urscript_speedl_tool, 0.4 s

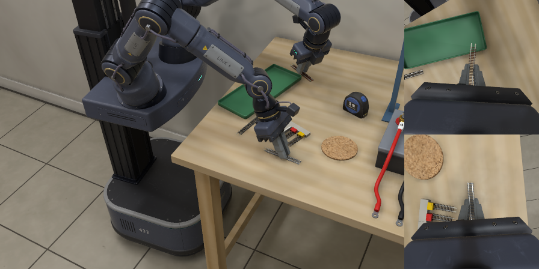R 153 917 982, 30 93 -22, -58 0 -81, 10. L 247 837 1277, -16 93 34, 90 0 43, 10. Camera 1714, -5 65 76, 100 8 0

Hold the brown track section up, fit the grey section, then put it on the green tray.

speedl(in_tool([0.021, -0.021, -0.086, -0.10, 0.00, 0.27]), a=5) # right
rq_move(255) # right
speedl(in_tool([-0.001, -0.004, -0.002, 0.27, 0.01, -0.67]), a=5) # left
rq_move(254) # left
